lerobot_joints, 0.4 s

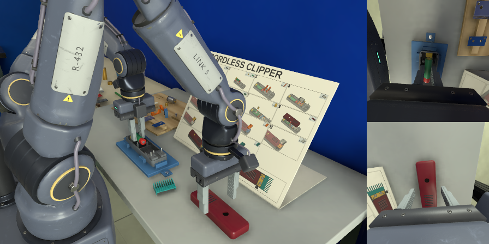R joints -14 18 -31 124 -17 37 89, 348 -299 40, 0 0 -100, -100 2 0, 68. L joints 12 44 54 122 -60 63 -9, 335 57 48, 0 0 -100, 100 1 0, 16. Torso joints 532. Base. Camera 17 -665 469, 50 74 -44, 82 -57 -3
{"right_j1.pos": -13.6, "right_j2.pos": 17.7, "right_j3.pos": -31.4, "right_j4.pos": 123.5, "right_j5.pos": -17.3, "right_j6.pos": 36.6, "right_j7.pos": 88.6, "right_grip.pos": 62, "left_j1.pos": 12.4, "left_j2.pos": 44.3, "left_j3.pos": 53.7, "left_j4.pos": 121.8, "left_j5.pos": -59.7, "left_j6.pos": 63.0, "left_j7.pos": -8.6, "left_grip.pos": 15, "t1.pos": 532.5, "forward.pos": 0.0, "left.pos": 0.0, "turn_left.pos": 0.0}

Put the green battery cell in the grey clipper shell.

{"right_j1.pos": -13.6, "right_j2.pos": 17.7, "right_j3.pos": -31.4, "right_j4.pos": 123.5, "right_j5.pos": -17.3, "right_j6.pos": 36.6, "right_j7.pos": 88.6, "right_grip.pos": 62, "left_j1.pos": 11.9, "left_j2.pos": 45.1, "left_j3.pos": 52.8, "left_j4.pos": 122.0, "left_j5.pos": -60.7, "left_j6.pos": 62.3, "left_j7.pos": -7.8, "left_grip.pos": 9, "t1.pos": 532.5, "forward.pos": 0.0, "left.pos": 0.0, "turn_left.pos": 0.0}
